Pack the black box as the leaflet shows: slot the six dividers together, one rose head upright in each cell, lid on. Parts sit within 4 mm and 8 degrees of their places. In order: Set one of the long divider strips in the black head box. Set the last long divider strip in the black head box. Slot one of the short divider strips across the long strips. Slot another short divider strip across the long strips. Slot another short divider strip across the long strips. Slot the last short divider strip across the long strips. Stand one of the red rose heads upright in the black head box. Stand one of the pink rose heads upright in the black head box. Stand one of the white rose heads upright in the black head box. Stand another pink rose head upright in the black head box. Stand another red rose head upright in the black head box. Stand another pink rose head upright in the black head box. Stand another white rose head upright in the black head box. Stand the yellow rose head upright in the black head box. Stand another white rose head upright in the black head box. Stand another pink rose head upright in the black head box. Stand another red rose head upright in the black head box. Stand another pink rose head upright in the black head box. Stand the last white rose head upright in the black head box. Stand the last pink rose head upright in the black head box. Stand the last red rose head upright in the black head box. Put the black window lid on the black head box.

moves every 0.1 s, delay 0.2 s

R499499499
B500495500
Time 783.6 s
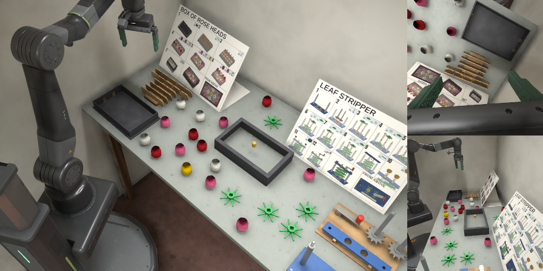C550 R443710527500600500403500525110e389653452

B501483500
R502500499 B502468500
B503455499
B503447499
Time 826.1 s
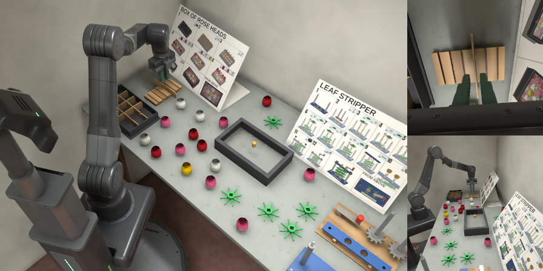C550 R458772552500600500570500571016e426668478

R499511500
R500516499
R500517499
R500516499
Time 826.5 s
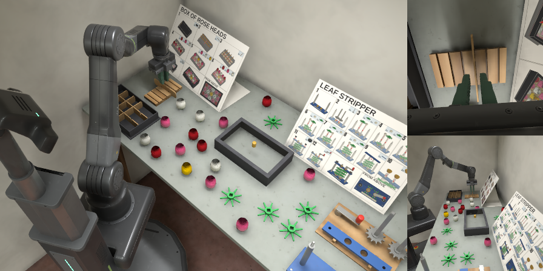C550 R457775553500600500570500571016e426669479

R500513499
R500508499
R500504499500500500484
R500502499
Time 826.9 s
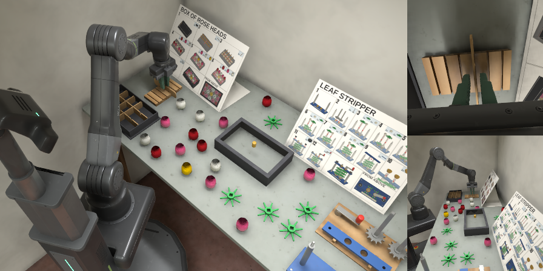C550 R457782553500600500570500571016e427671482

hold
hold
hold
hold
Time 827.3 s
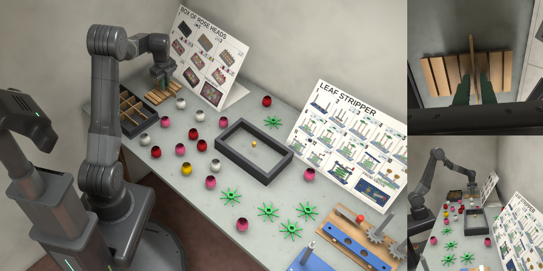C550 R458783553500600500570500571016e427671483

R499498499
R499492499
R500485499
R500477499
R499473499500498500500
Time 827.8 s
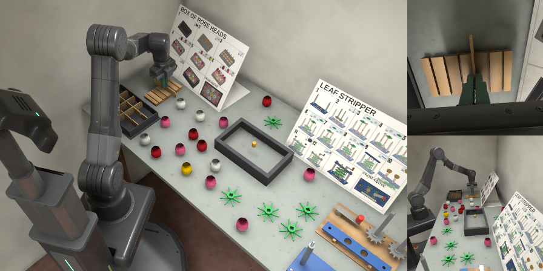C550 R457781553500600500570500571002e427671482

R497474495500488500500
R494478489500478500500
R487484476500471500500
R480490465500467500500
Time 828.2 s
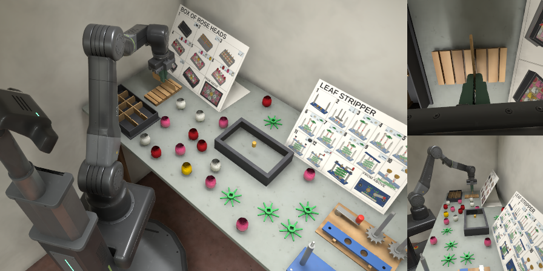C550 R457771552500600500565500576002e426667477

R476494459500466500500
R475498457500466500500
R476500457499466500500
R475500457499466500500
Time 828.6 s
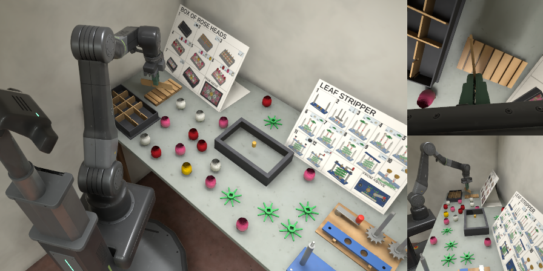C550 R450767541500600501529499596002e421660464

R475500456499466500500
R475500456500466500500
R479504463500468500500
R484509472499471500500
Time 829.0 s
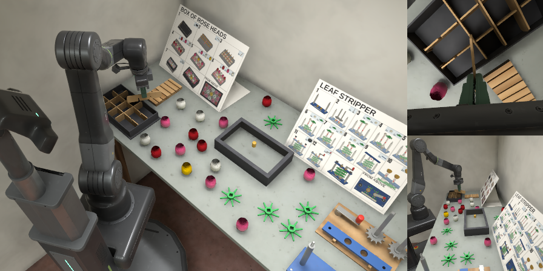C550 R439767523500600500477500597002e416654448

R491511484499478501500
R496509493500486501500
R499505498500493500500
hold
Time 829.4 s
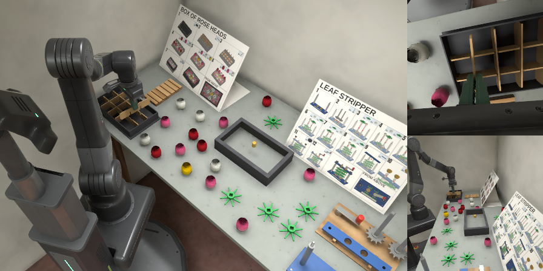C550 R431770508500600500434500575002e414652439

hold
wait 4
R501500500
hold
hold
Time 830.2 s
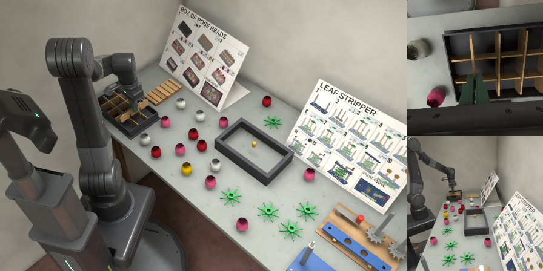C550 R430771508500600500429500571002e414652440

hold
R500504499
R500508499
R500512500
R500514500
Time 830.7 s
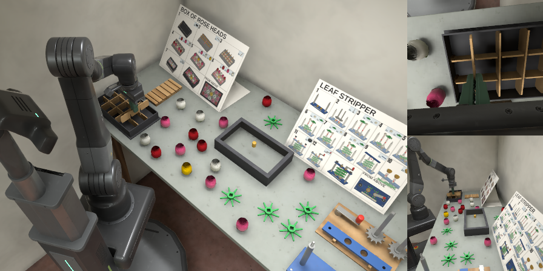C550 R430772508500600500429500571002e414652440

R500515499
R500514500
R500513500
R500511499
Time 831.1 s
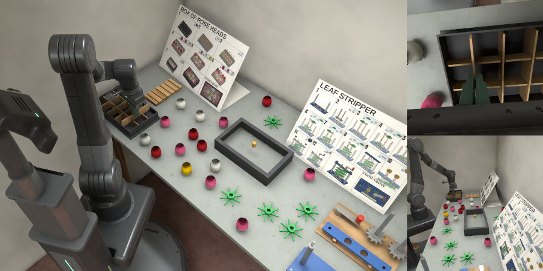C550 R430779508500600500429500571002e414653445

R500507499
R500504499500500500514
hold
hold
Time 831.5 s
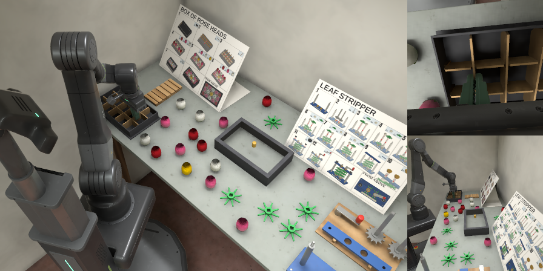C550 R430783508500600500429500571002e414654449

R500500500
R500499500
R500495500
R500491500
R500487499
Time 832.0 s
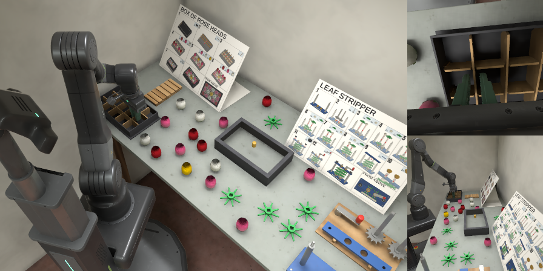C550 R430783508500600500429500571016e414654450

R501483498500499500538
R503475495501495500500
R506469489501491499500
R512473477501488499500
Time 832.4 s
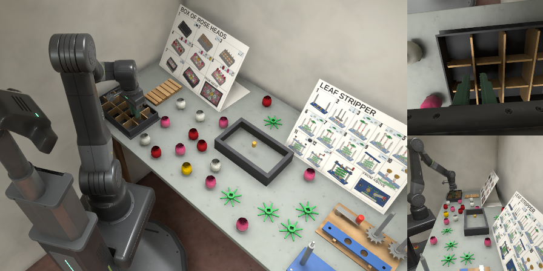C550 R430779508500600500429500571016e414653445

R518482466502487499500
R523492456502487498500
R526498451501487498500
R528500449501487499500
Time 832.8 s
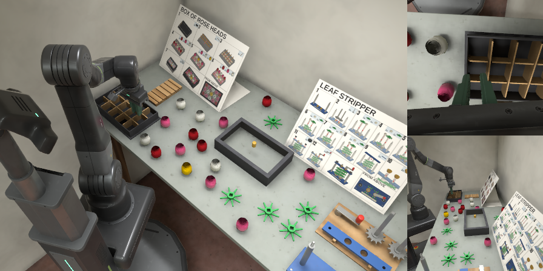C550 R435767498501600503418499558016e415650428

R528500449502487499500
R525502452501488498500
R522505459501490498500
R515509472501491499500
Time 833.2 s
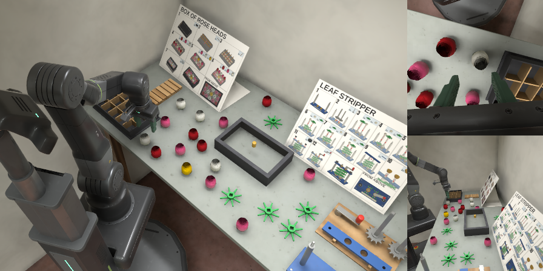C550 R447766476502600507409499540054e412650409

R509511484500492499500
R504508494
hold
R500500500500500500500
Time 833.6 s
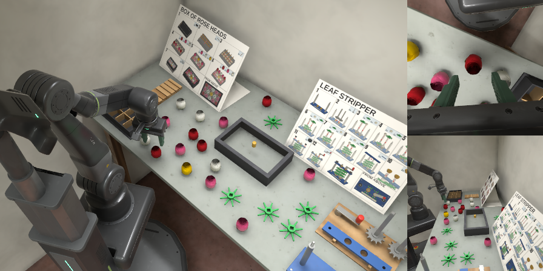C550 R453770463502600509404500527054e407651405

hold
hold
hold
hold
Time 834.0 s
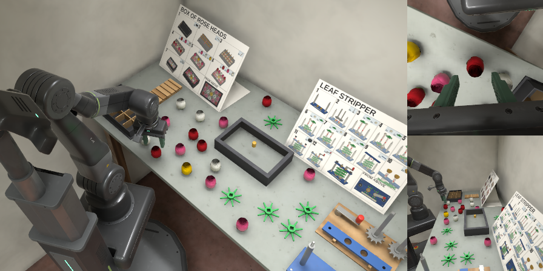C550 R454770463502600509403500526054e407651405

R500500501
hold
R500500501
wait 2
R500506501
R500512501
R500516501
R500517500
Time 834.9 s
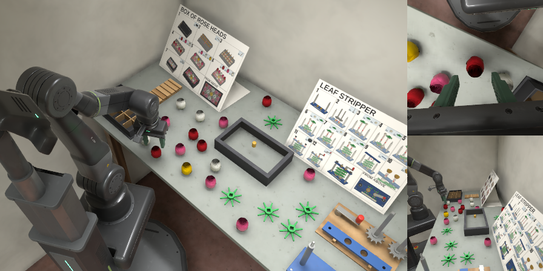C550 R454771463502600509403500526054e408650407

R500516500
R499513500
R499509500
R500505500500500500482
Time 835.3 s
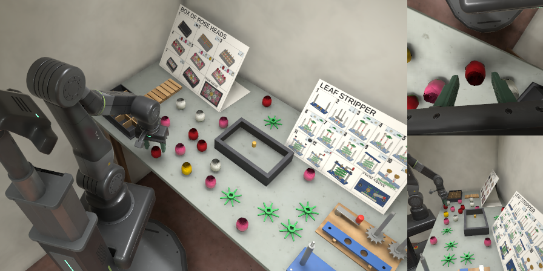C550 R454779463502600508403500526054e412650414

hold
hold
R500500500
hold
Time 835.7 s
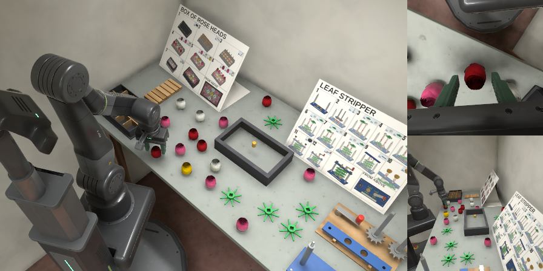C550 R454781463502600508403500526050e414650417

hold
R500500500500500500495
R500497500
R500494500
R500490500
R499486501
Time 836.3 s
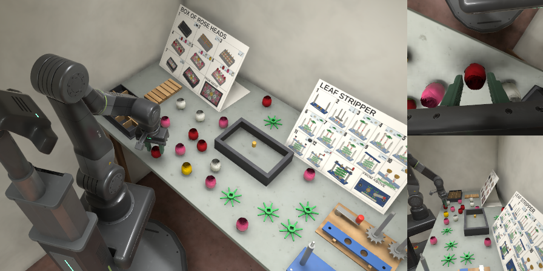C550 R454781463502600508403500526040e413650417

R497475503500498500500
R493467507500497500500
R484470516500496500500
R474480527500496500500
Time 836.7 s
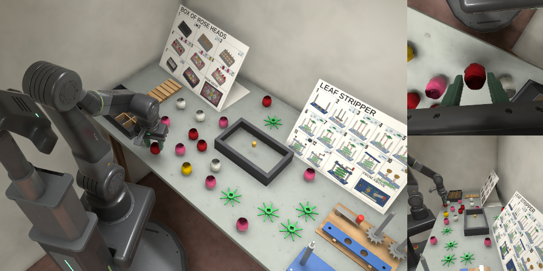C550 R454776464502600509403500526040e409650409

R466490536500496500500
R461497541500496501500
R458501544500495501500
R457501544500495501500
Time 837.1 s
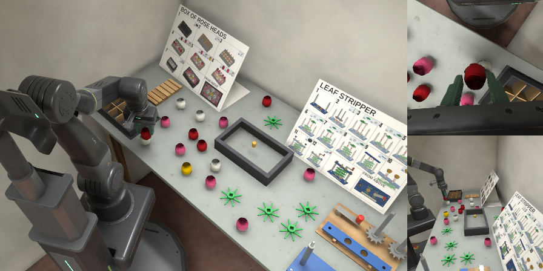C550 R443764474503600509402501520040e411651402

R458501543501496501500
R458501543501496501500
R458501544500496501500
R458501544500496501500
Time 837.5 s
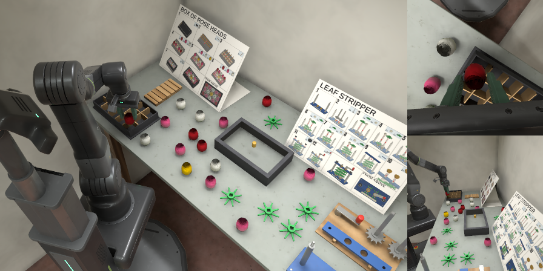C550 R426764493502600508401501513040e414650416

R458501543501495501500
R458501542501495501500
R461501540500496501500
R466503536500497501500
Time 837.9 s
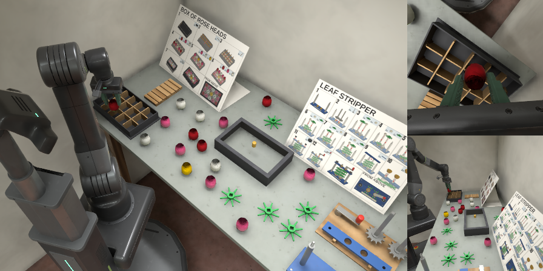C550 R410764510502600508400501507040e410651433

R475505526501497501500
R485506516
R494504507500499500500
R498502502
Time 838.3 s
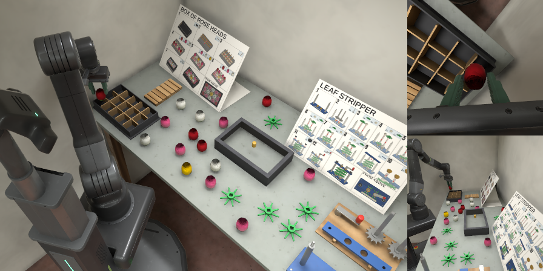C550 R393765527500600509400500501040e404654447

hold
hold
hold
hold
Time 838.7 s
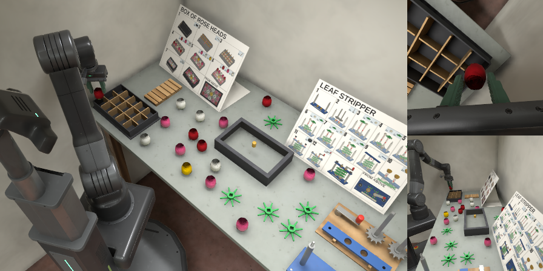C550 R391766530500600508400500500040e402655450

R501499499
R501499498
R501499498
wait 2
R501504500
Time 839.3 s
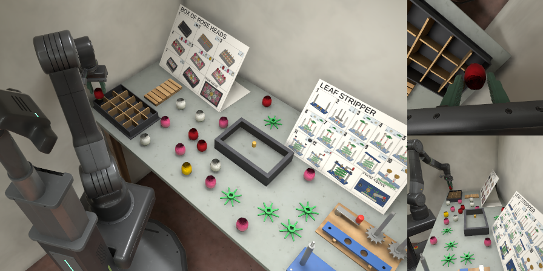C550 R392766529500600508400500500040e402655449

R501509500
R501514500
R500517499
R500518499
R500517499
